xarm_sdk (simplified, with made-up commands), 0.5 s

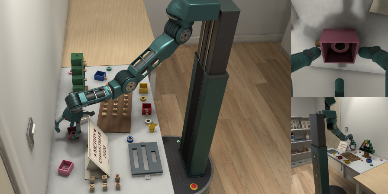R 634 155 44, 33 3 -95, 36 92 15, 74, tips 0 -45 152, 40 23 152, -39 22 153. Base. Camera 509 1327 1228, -16 -75 -64, -98 18 4
arm.set_servo_cartesian([634.0, 155.1, 43.8, 170.8, 16.7, 155.7])
arm.set_gripper_position(423)
arm.move_thumb(0.0, -45.0, 152.4)
arm.move_index(39.6, 22.9, 152.5)
arm.move_middle(-38.5, 22.2, 152.7)
base.move(0.0, 0.0, 0.0)

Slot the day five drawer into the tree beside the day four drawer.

arm.set_servo_cartesian([625.6, 132.5, 75.5, 168.9, 6.5, 169.6])
arm.set_gripper_position(394)
arm.move_thumb(0.0, -42.9, 153.0)
arm.move_index(36.8, 21.6, 153.0)
arm.move_middle(-37.5, 21.0, 152.8)
base.move(0.1, 0.0, 0.0)
